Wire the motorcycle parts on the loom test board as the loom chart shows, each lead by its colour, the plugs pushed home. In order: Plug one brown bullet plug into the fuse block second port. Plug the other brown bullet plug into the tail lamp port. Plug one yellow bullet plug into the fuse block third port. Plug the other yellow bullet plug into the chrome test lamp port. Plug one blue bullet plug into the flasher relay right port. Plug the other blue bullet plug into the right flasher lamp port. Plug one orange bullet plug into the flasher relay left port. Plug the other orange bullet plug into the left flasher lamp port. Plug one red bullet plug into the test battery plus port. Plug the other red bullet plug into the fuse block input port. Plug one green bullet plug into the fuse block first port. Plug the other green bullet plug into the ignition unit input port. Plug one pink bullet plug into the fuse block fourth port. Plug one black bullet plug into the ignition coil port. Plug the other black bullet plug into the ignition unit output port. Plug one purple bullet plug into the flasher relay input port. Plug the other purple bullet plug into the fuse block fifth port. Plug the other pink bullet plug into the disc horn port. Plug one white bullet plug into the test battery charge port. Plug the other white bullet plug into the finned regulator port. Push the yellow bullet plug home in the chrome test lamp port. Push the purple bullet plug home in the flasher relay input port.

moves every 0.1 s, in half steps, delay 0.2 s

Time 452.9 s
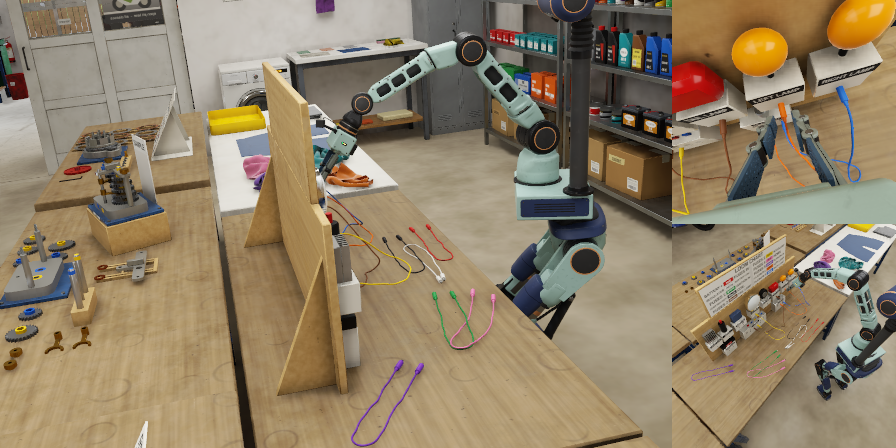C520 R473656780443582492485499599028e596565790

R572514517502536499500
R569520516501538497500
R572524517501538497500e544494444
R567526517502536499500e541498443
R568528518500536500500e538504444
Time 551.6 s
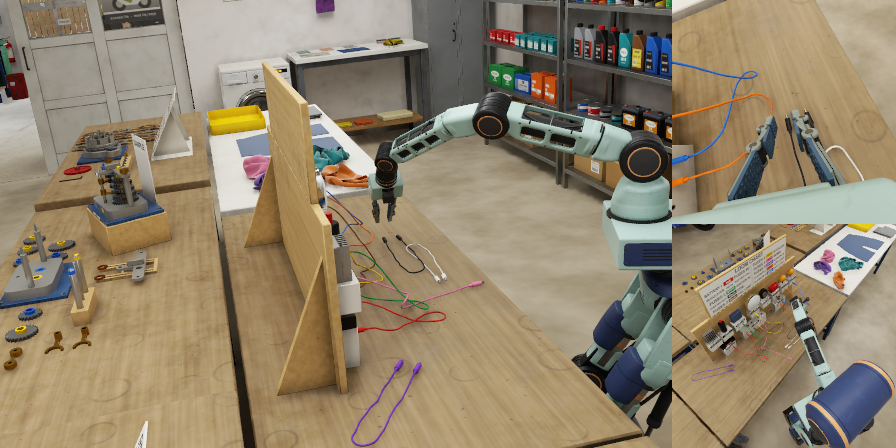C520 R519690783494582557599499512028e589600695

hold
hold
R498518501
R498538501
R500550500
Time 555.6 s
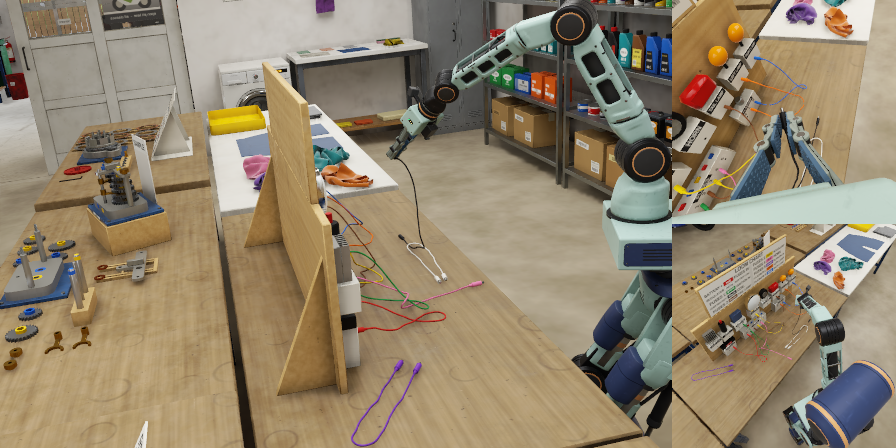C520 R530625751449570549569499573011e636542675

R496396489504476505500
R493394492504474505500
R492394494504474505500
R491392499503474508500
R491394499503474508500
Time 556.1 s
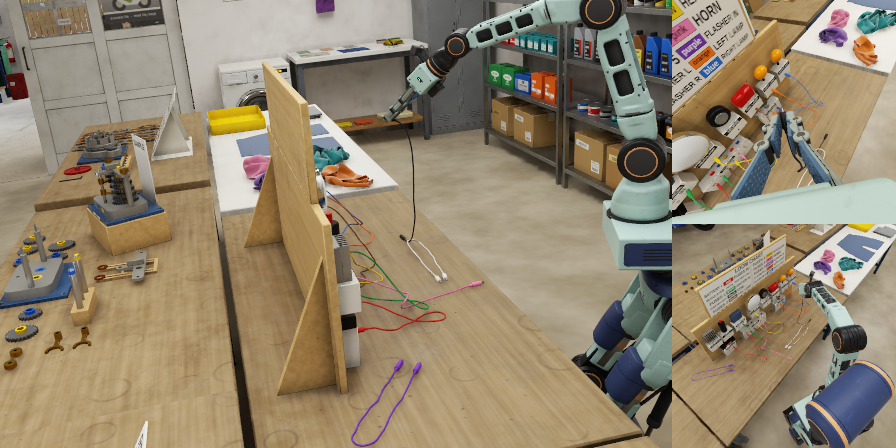C520 R529596748435566538550499587011e650537677

R490396495503474508500
R492396490502474506500
R500410477500478500500
R506430464499482492500
R513468453496484482500
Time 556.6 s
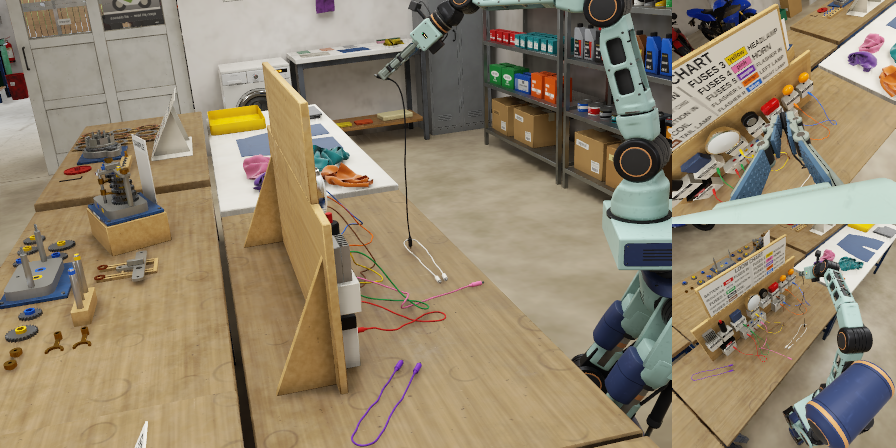C520 R528568745425563522528499596011e652537680

R518508454493486473500
R519532457493484468500
R518542462495484468500
R516544467496486472500
R512540473496488476500
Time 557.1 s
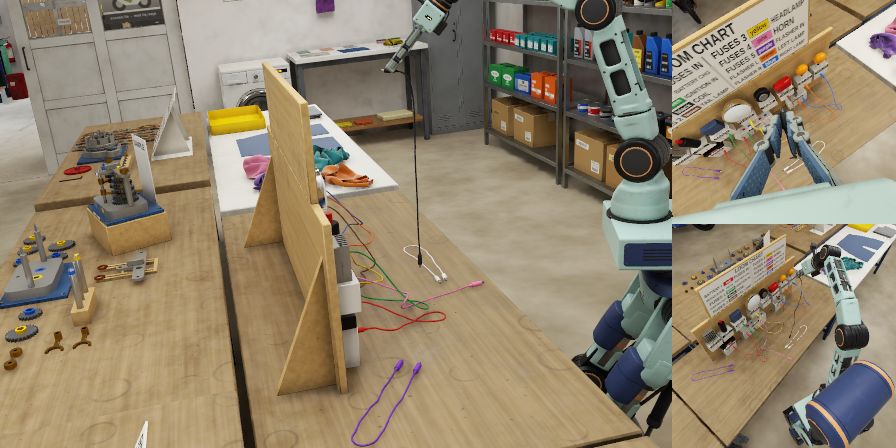C520 R533569733440580509513499599011e646539682

R509532478498492482500
R507524485498496488500
R506512492500498494500
R503502497
hold
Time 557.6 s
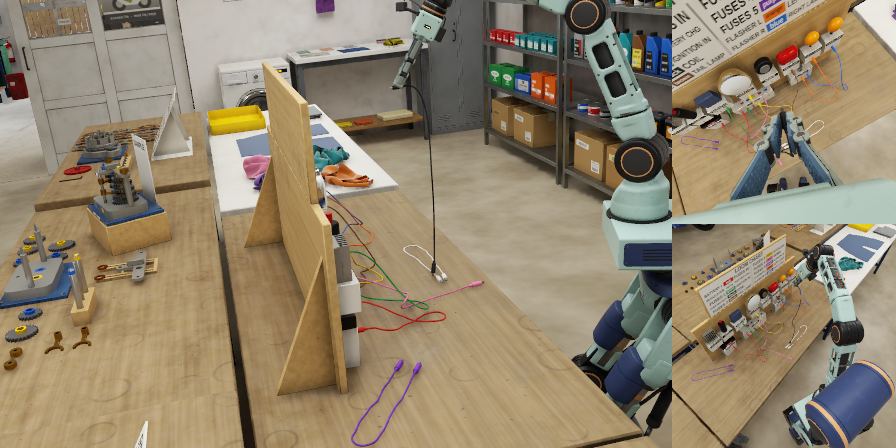C520 R535576727452588504507499600011e642541684

hold
hold
hold
hold
hold
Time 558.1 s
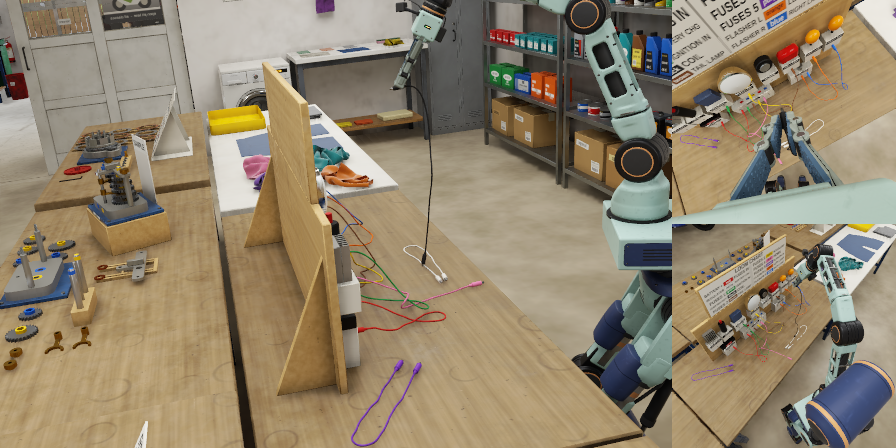C520 R536576727452588504506499600011e643541684

B499503500
B496509500
B492516500
B490523500
B488528499
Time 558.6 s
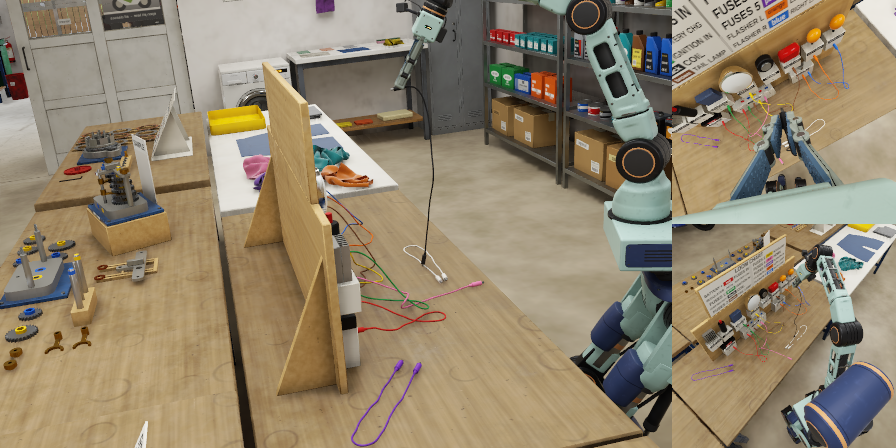C520 R536576724452588504506499600011e643541680

B486531499
B485532499
B486531500
B488529500
B489524500
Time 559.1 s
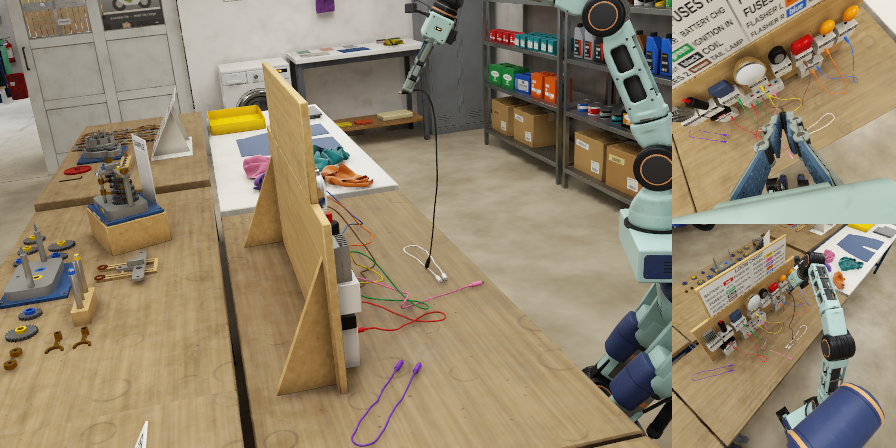C520 R541576706452588504507499600011e647541662

B492518499
B495511499
hold
R499502503
hold
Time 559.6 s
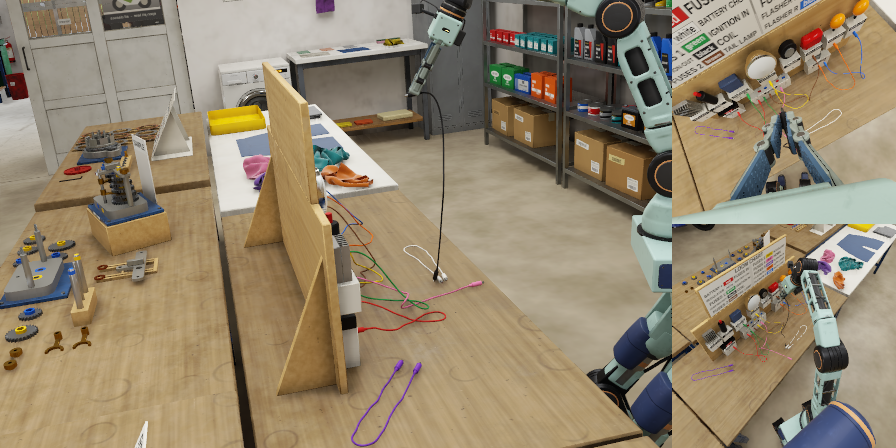C520 R543576697452588504507499600011e649541653

hold
hold
hold
hold
hold
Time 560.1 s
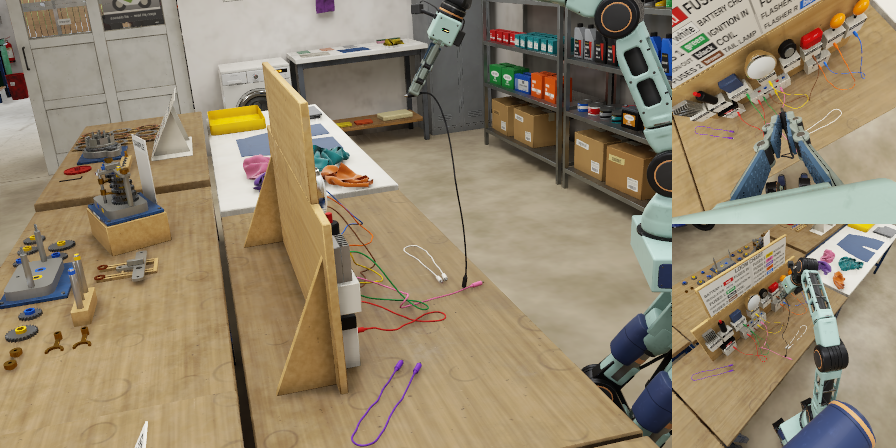C520 R542576697452588504507499600011e649541653

hold
hold
hold
hold
hold
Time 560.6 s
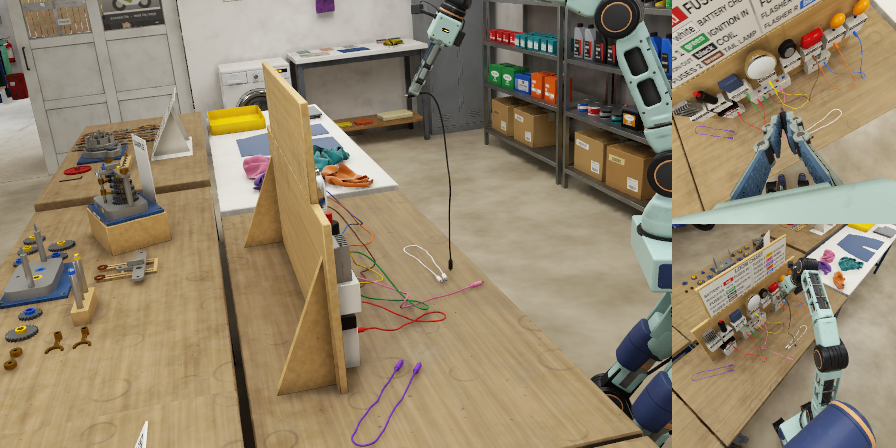C520 R542576697452588504507499600011e649541653

hold
hold
hold
hold
hold
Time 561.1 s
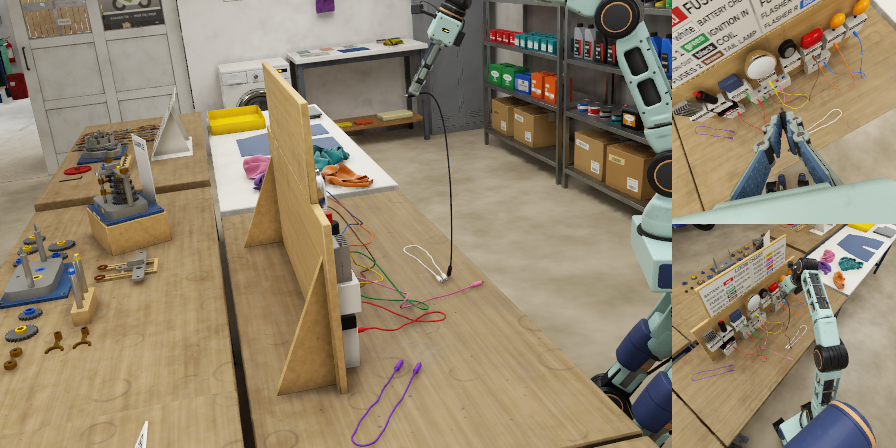C520 R542576697452588504507499600011e649541653

hold
R504500482499498498500
R506500458501496496500
R508498433499492492500
R510500414500488487500
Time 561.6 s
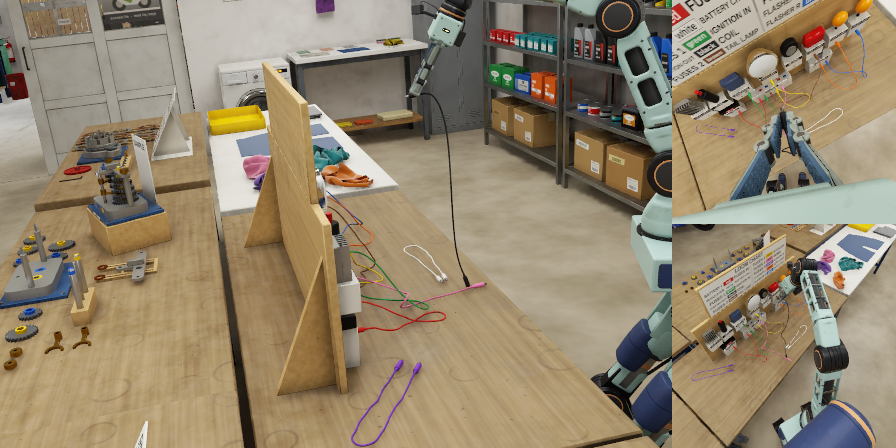C520 R543576693453588504505499600011e650540651

R511500405500488487500
R515498397500488487500
R514500395499486485500
R510502397499486485500
R507510398500486487500
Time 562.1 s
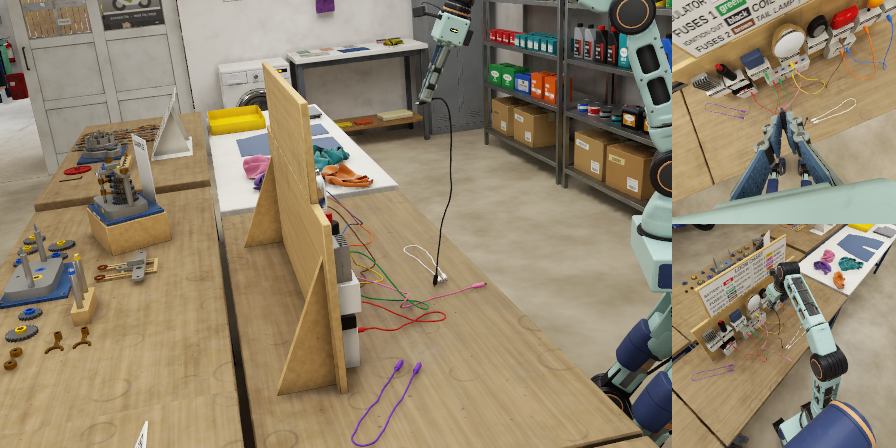C520 R547576667463593499494498600011e653538645

R505518399500486487500
R498532403502486487500
R487546409500488489500
R479562423499492498500
R475574435498496507500
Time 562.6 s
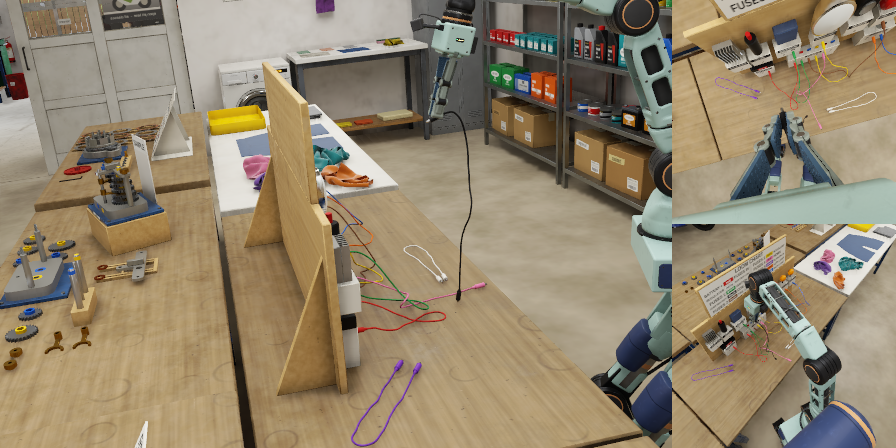C520 R547583640475597497481499598011e649539640

R469582454496500512500
R462588469496500514500
R457592481496500514500
R458592489496500514500
R458592494497500516500
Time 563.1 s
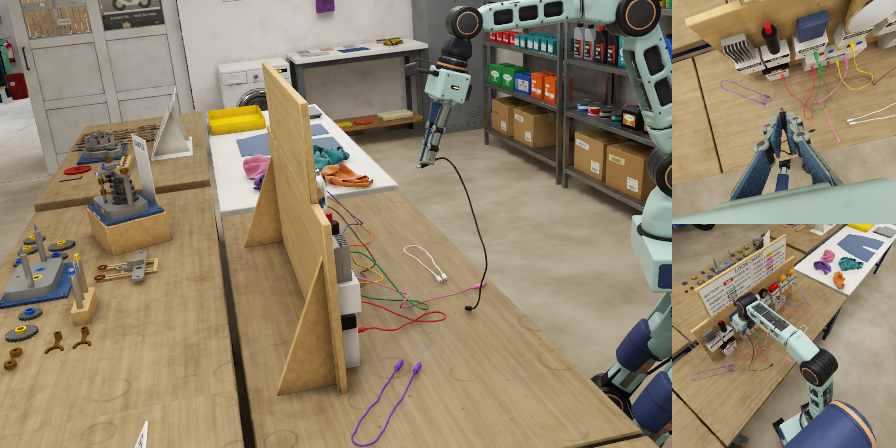C520 R537606627467594494480499598011e649539638

R456594494497500516500
R456592494497500516500
R454594497496500514500
R452592496498502513500
R450590496499502515500
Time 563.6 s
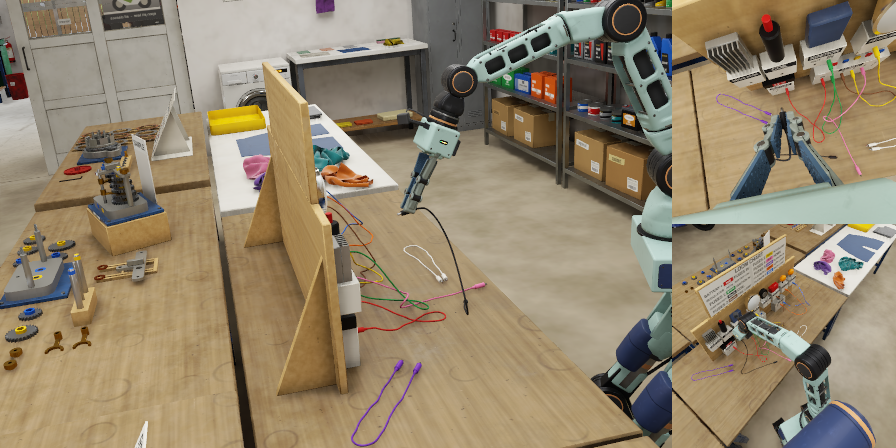C520 R526632625455589491479499598011e640542639

R449590495497500516500
R447584495496500514500
R447574495498500511500
R451558494
R463536496
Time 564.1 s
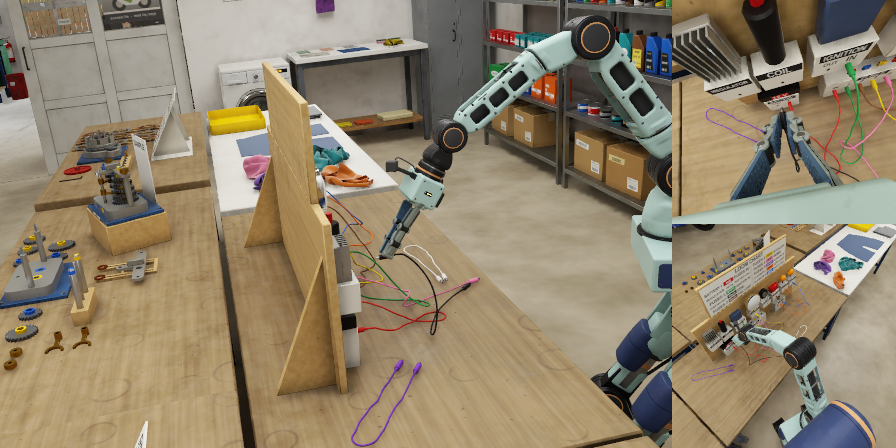C520 R512655622445583489479499598011e625552640

R474522499
R488510502
R497502503501502502500
hold
hold
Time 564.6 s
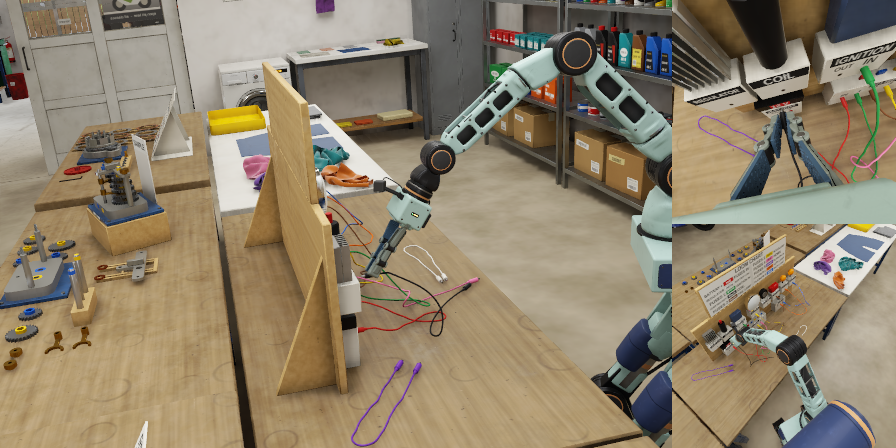C520 R506661621444582489480499598011e618556639

R482500504
R468500507
R468500505499498498500
R477500500
R482498498
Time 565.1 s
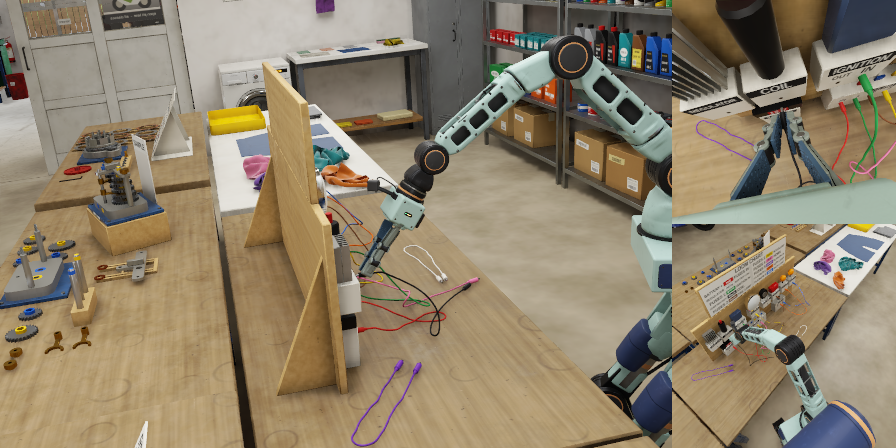C520 R501661622445583489479499598011e615559640

R484500497
R482498498
R482498496
R479498495
R476498493
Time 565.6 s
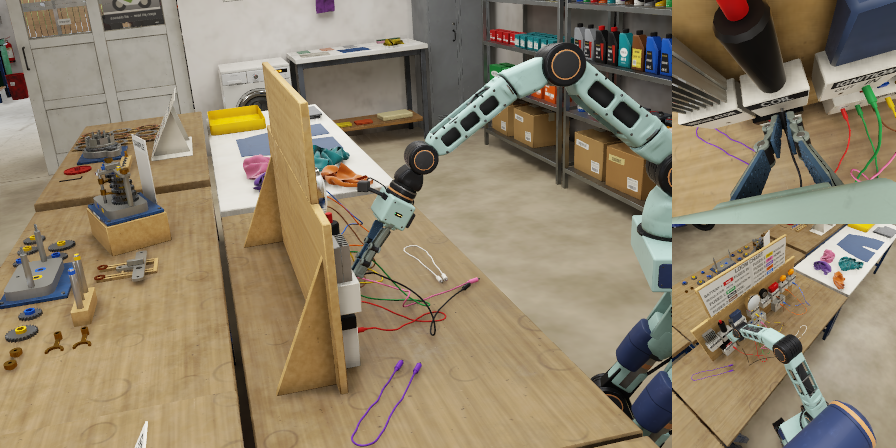C520 R497661622446583489479499598011e612562639

hold
R483498495
hold
hold
R497498497
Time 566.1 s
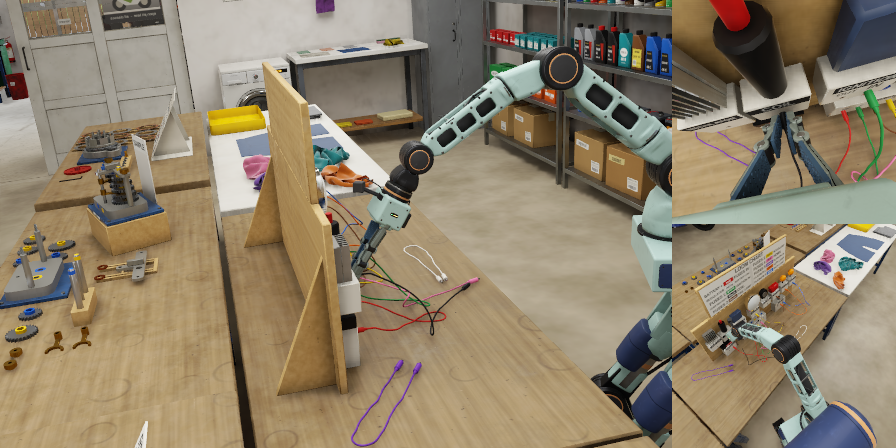C520 R495661622446584489479499598010e611564639

R504498499
R506498498
hold
R504498499
R504498499500500500500
R504498499500500500517
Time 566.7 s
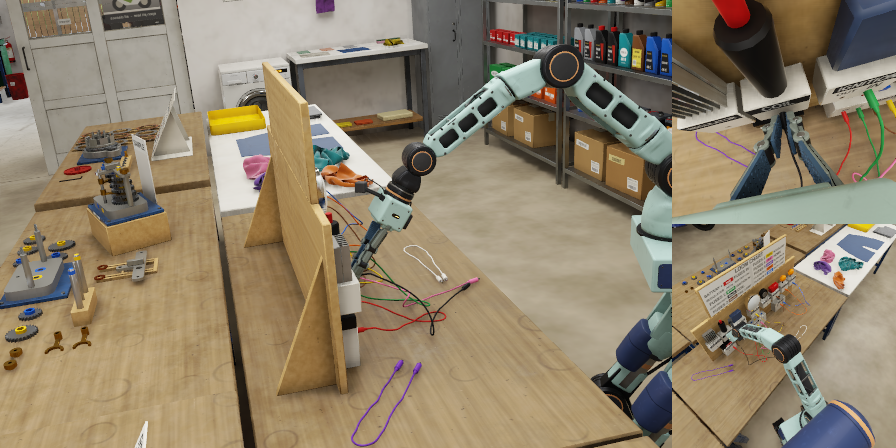C520 R496661622444582489479499598010e612562639

hold
hold
hold
R503500501
R516488503
R532474508500504500500
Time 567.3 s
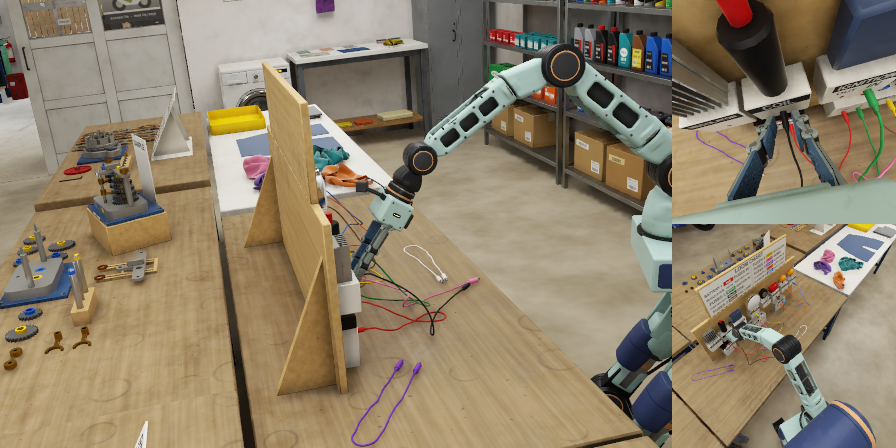C520 R496661621444582489479499598028e612562639

R546472516500514500500
R552482522500526500500
R549494525499534498500
R546500528499536498500
R540506530502538499500
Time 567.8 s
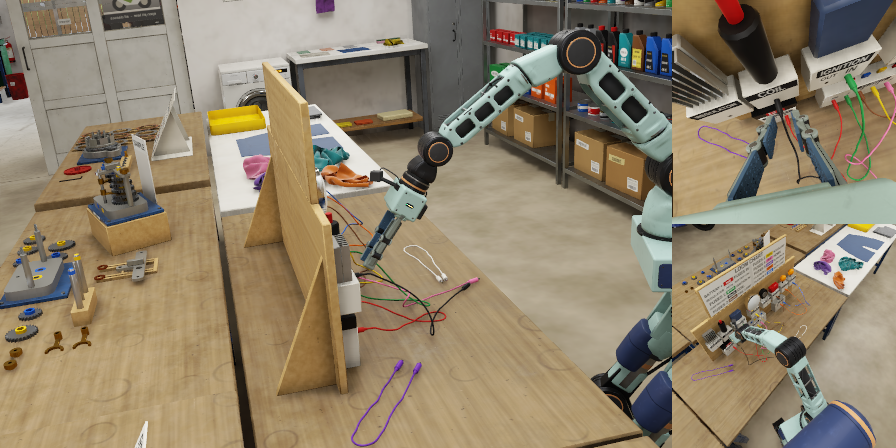C520 R507656625443582496493499600028e623553633

R538510531502538499500
R538514531502538499500
R537516534502540499500
R537516532502540499500
R536518530500538500500
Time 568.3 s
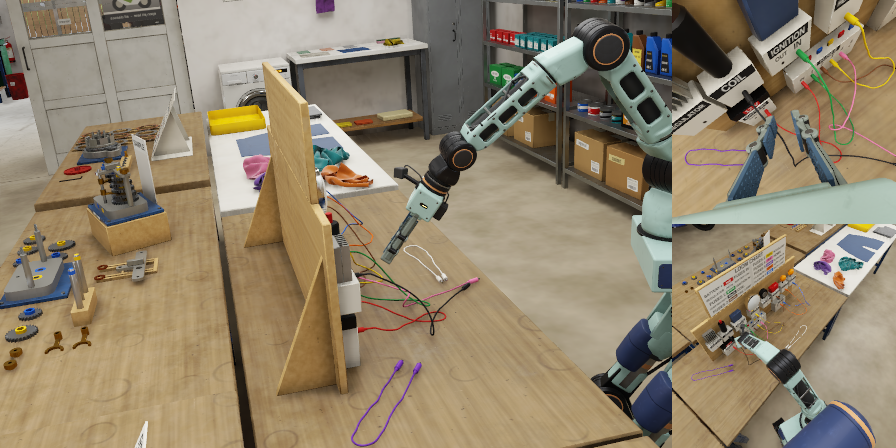C520 R518658634445582516528500596028e629551616

R535516532500538500500
R533518535501538497500
R532520531502538499500
R532522531502538499500
R533520533502538499500
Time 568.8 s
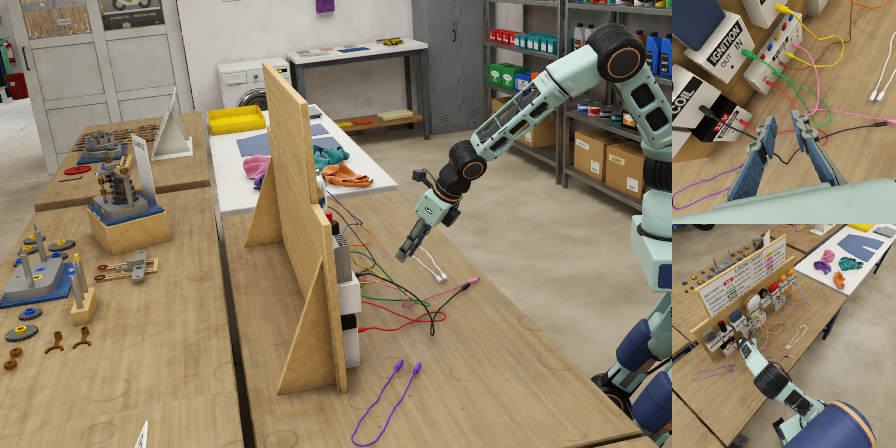C520 R528662643455582535561500579028e630555603

R531520534500538500500
R531520534500538500500
R531520534500538500500
R533520533502538499500
R533522535502538499500
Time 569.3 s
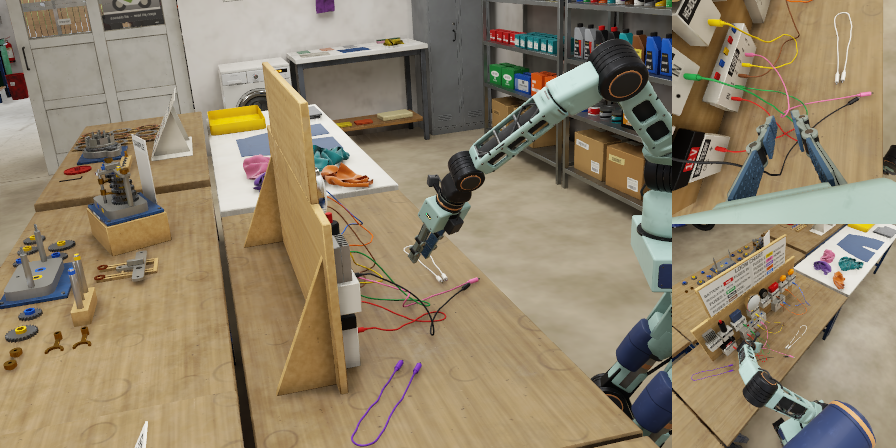C520 R536668652470582549585500553028e626562594

R532522536500538500500
R530520536499536498500
R532520536499536498500
R532520536500538500500e473524507
R532520536500538500500
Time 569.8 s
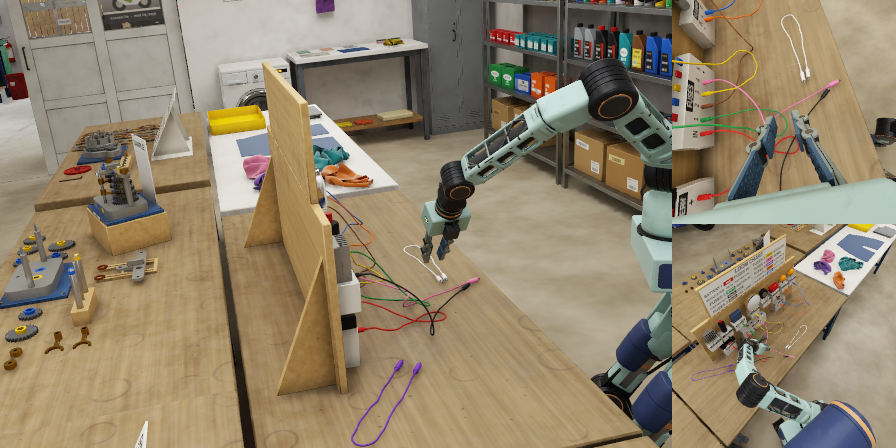C520 R545674662490582556598499519028e620570592

R529520534500536500500
R532522536502538499500
R530522538500538500500
R530522538500536500500
R530522538500536500500
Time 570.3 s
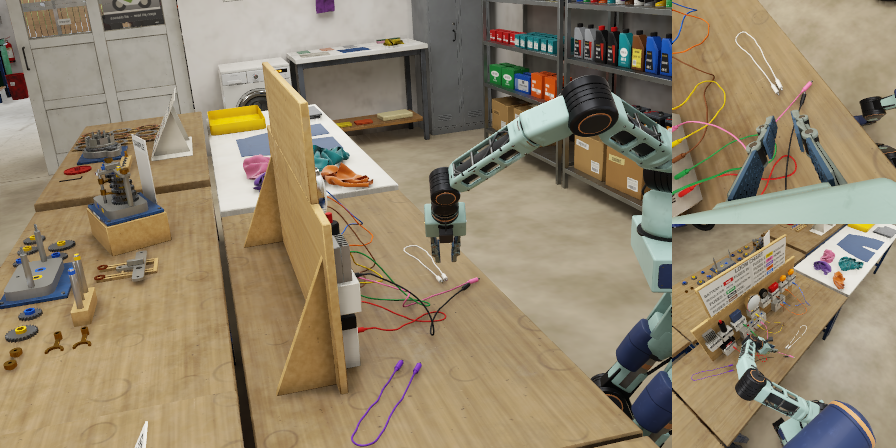C520 R554679672510582557598500483028e611578595

R530524536500538500500
R529524534500536500500
R526524533500532500500
R523526528500528500500
R515528518500518500500
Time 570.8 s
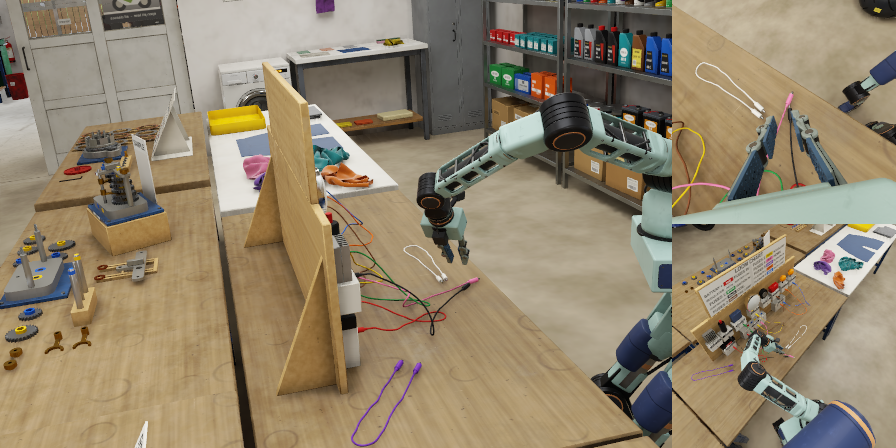C520 R562686682529582550586500450028e603586603

R508526510500510500500
R503514503500504500500
R500506500
hold
R500500500
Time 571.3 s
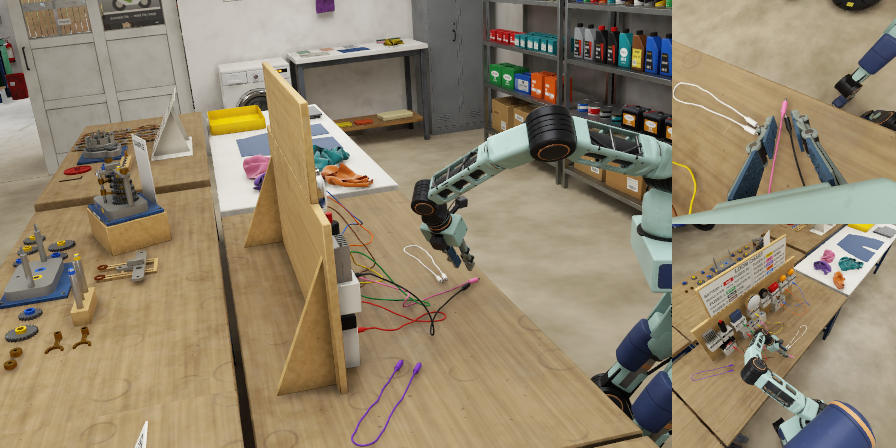C520 R565692686536582546579499439028e599590606

R502502499
R504518499
R508536497
R508546497
R506546498
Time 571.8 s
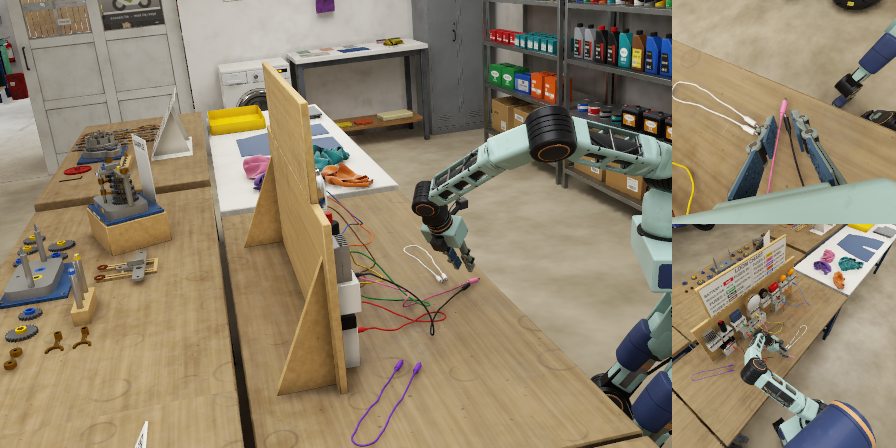C520 R566695685535582546579499439028e598592605

R504542499
R500534500
R500522500
R500514500
hold
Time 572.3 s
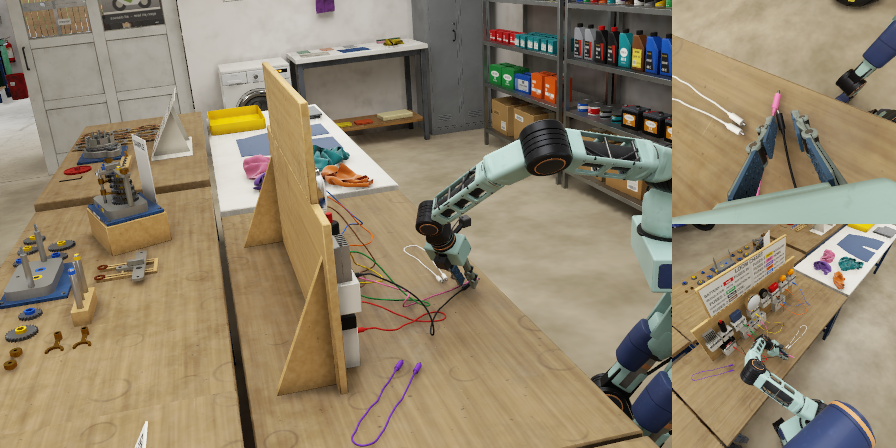C520 R566705685536582546579499439028e596598606

R500502500
R500502500500500500490
R500502500500500500490
R500502500500500500474
R500500500
